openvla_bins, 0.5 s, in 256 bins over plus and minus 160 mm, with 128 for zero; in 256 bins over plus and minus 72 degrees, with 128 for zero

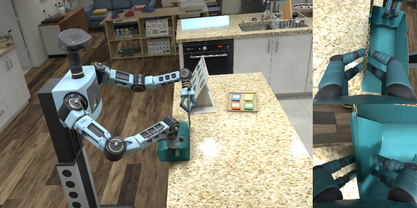R 98 260 1657, 12 73 67, 5 -68 73, 31, tips 19 -24 114, 19 23 113, -19 22 113, -19 -24 113. L 191 37 1815, 6 98 -21, -100 5 -3, 0, tips 19 9 127, 19 -4 124, -19 -6 126, -19 6 126. Base. Camera 1969, -10 -88 -46

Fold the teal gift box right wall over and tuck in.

130 118 123 122 130 127 102 128 122 130 128 136 131 128 136 131 128 119 131 128 129 130 128 128 128 0 128 128 128 128 128 128 128 128 128 128 128 128 128 128 128
